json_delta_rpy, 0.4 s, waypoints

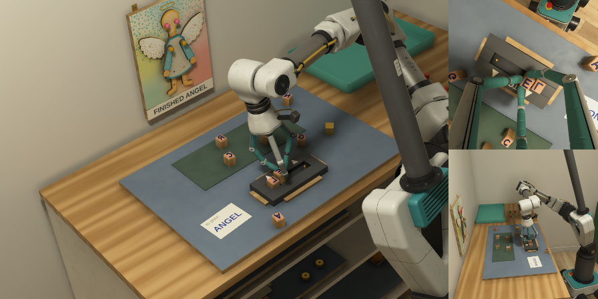R 499 -27 63, -16 -15 -97, 14 97 -18, 15, tips 0 -7 195, 17 5 198, -17 4 198. Base. Camera -431 1084 1279, 56 -55 -62, -75 -66 -9

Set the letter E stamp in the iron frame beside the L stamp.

{"arm": {"position": {"x": -1.2, "y": 2.6, "z": -9.9}, "rotation": {"roll": -0.8, "pitch": -6.0, "yaw": 0.1}, "grip": 0.00, "thumb": {"thumb_x": 0.0, "thumb_y": 1.5, "thumb_z": -0.9}, "index": {"index_x": -15.9, "index_y": -2.3, "index_z": -5.0}, "middle": {"middle_x": 15.0, "middle_y": -2.0, "middle_z": -4.0}}, "base": {"forward": -0.1, "left": 0.0, "turn_left": 0.0}}
